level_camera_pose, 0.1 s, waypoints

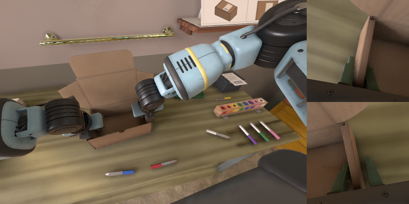R -34 402 312, -11 92 38, 95 -2 32, 30. L -242 409 241, -12 92 38, 95 0 31, 15. Base. Head -17 46. Camera 430, 0 72 70, 100 0 0
R492601328489592538595498532030 L440602310488592538595500531015 B500500500 E500500

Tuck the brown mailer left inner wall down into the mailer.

R492591327491594533595498531033 L439603311487591540595500531011 E499499
